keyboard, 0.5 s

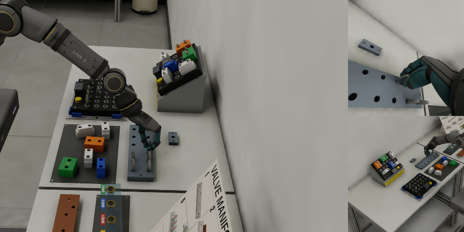R -6 830 1105, 1 100 0, 93 -1 -38, 3, tips 12 32 105, 18 49 106, 4 45 105. Base. Camera 880, 4 55 84, 100 -8 0

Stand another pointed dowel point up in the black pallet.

> a40 r22 w84 i4 j3 x3
